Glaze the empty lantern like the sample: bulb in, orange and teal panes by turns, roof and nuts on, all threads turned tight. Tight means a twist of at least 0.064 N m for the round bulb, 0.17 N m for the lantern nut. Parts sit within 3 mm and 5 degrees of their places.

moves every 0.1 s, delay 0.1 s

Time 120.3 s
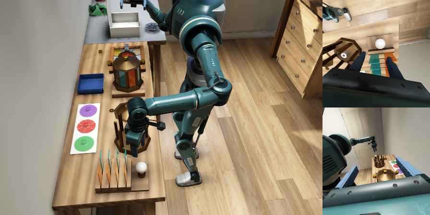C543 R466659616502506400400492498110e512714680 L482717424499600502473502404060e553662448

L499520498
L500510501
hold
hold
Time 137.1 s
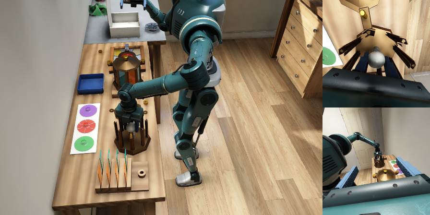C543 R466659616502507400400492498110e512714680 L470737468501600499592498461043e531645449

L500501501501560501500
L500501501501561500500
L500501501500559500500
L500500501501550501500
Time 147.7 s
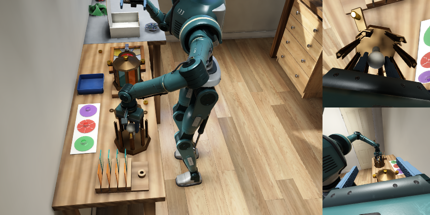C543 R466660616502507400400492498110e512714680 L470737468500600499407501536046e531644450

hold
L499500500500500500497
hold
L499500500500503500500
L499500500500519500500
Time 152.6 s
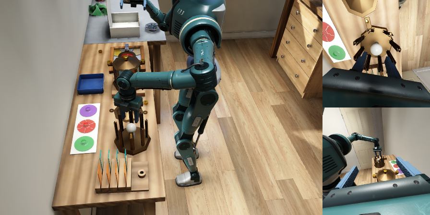C543 R466660616502506400400492498110e512714680 L470720468501600499596499474051e539646448

L499495484495448501497
L499498481493448502500
L499499479493448503497
L499500478494448505500e503505499
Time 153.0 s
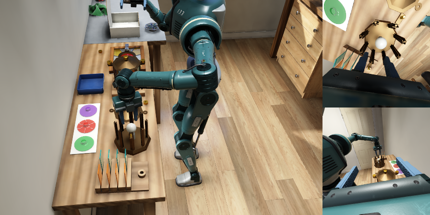C543 R466659616502507400400492498110e511715680 L469717462501600494593501538045e540647448

L499500478494448506497e502506499
L499500478493449507500
L499500478493449508497
L499500478493449510500
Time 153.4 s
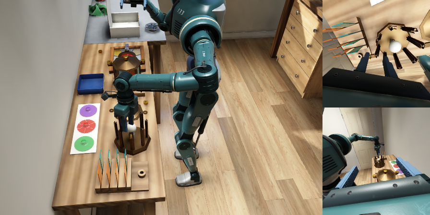C543 R466659616502507400400492498110e512714680 L469717452502599484533515593039e540648448

L499500479493449511497
L499500479493449512500
L499499479494450512497
L499499478494450514500
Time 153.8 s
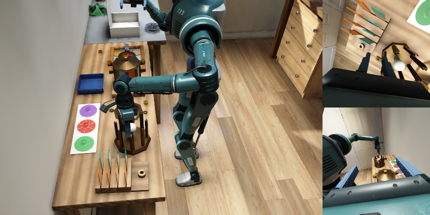C543 R466660616502507400400492498110e512714680 L469717443501597474459524588033e541648448

L499500478493451515497
L499502480493451516500e498501500
L499503482493453516497e497500500
L499508484495461514500
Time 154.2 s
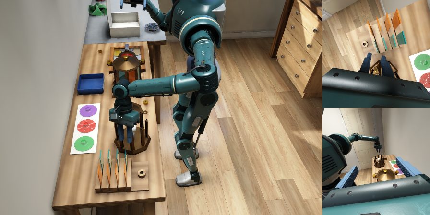C543 R466660616502507400400492498110e512714680 L468717434502594466408515536027e540648448

L499513487496472511497
L500516492498485506500
L500515497
L500510500
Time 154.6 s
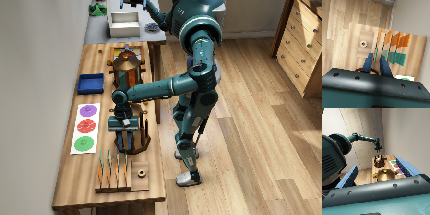C543 R466660616502507400400492498110e512714680 L468721428502592461400500494021e538647448

hold
hold
hold
hold
L499508497
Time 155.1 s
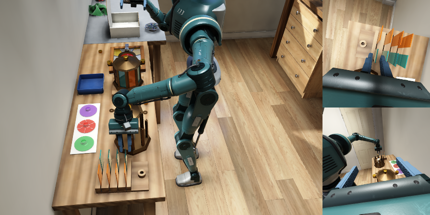C543 R466660616502507400400492498110e512714680 L468724428502592461400500494021e537646448

L499516495500499500500
L499518495
L500515497
L500509499
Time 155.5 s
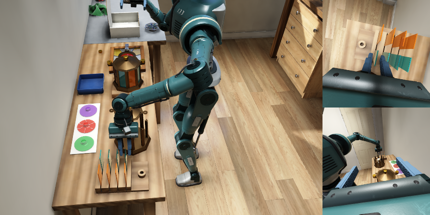C543 R466660616502507400400492498110e512714680 L468729427503592461400500493021e533645449

hold
hold
L500499500500500500496
hold
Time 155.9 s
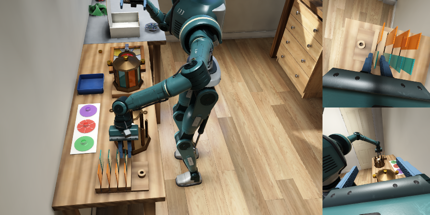C543 R466660616502507400400492498110e512714680 L468731426503592461400500493021e532645449

L500500500500500500496
hold
L500500500500500500496
L500500500
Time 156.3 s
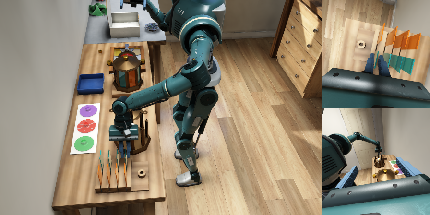C543 R466660616502507400400492498110e512714680 L468731426503592461400500493013e532645449

L500500500500500500497
hold
L500500500500500500497
hold
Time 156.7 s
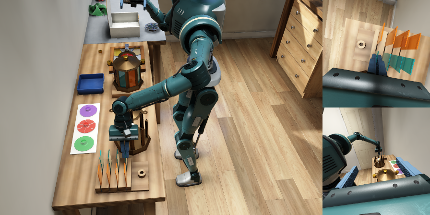C543 R466660616502507400400492498110e512714680 L468731426503592461400500493003e532645449

hold
L500489500500500500506
L500476500500501500500
L500464499500503500500
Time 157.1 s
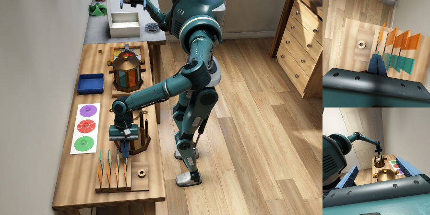C543 R466660616502507400400492498110e512714680 L468729426503592461400500493002e533645449

L499457499499506500500
L499450499499510500500
L499447502499513500500
L500452510499518500500
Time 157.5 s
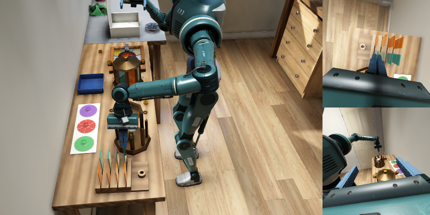C543 R466660616502507400400492498110e512714680 L467712427499592460400500502002e542650448

L501461519499523500500
L502474526499529500500e514530502
L502485531500534500500e513532504
L504494536499537499500e512533506
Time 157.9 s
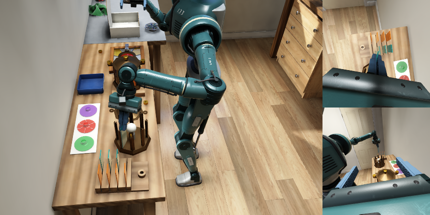C543 R466660616502506400400492498110e512714680 L467697432488592462404500528002e548662448

L503498541500538500500e513528506
L504500544500538500500
L504500545500538500500
L505500546500538500500
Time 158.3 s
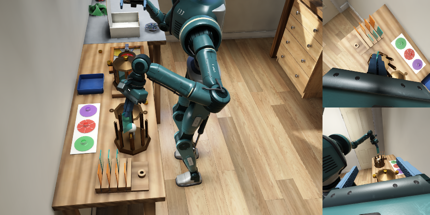C543 R466660616502507400400492498110e512715680 L469694451469592475437500578002e553674450

L505501546500538500500
L505500545500538500500
L506501544500538500500
L506504540500535500500
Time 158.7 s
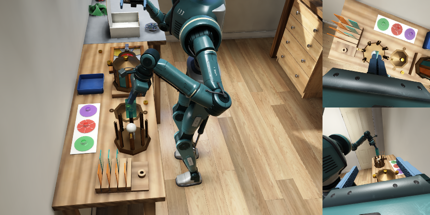C543 R466659616502507400400492498110e512714680 L471694470461592495488500599002e556680452

L505507533500529500500
L503509520500518500500
L502511509
L501508502
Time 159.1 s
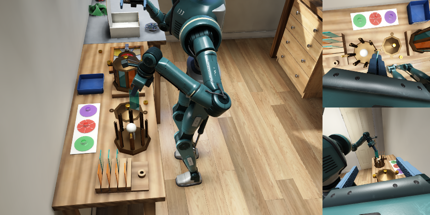C543 R466660616502507400400492498110e512714680 L473697483462592511529501596002e556681453

L500504500
hold
L500501500
hold
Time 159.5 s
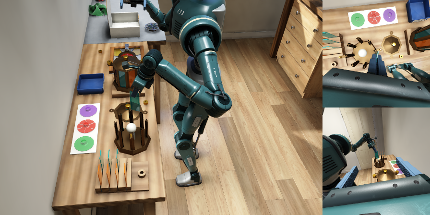C543 R466660616502507400400492498110e512714680 L473699484462592511529500596002e557683453

L500500500
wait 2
L500502502500500499500
L500505503500499498500
L500506502500499498500
L500507500
